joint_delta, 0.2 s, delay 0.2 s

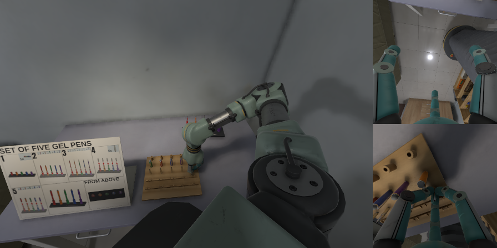R joints 75 70 -110 124 87 -77 -91, 332 -351 39, 0 0 -100, -99 11 0, 3, tips 0 -10 146, 7 4 146, -8 5 147. L joints 109 58 -81 126 -115 132 -67, 359 268 369, 0 1 -100, 0 -100 -1, 142, tips 0 82 147, 71 -41 147, -71 -41 147. Torso joints 377. Base. Head -45 42. Camera 84 -59 669, 52 -52 -67, -71 -71 0

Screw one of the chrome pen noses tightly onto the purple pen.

R507505501507509492501498t500514492i484490488m517489487 B500500500
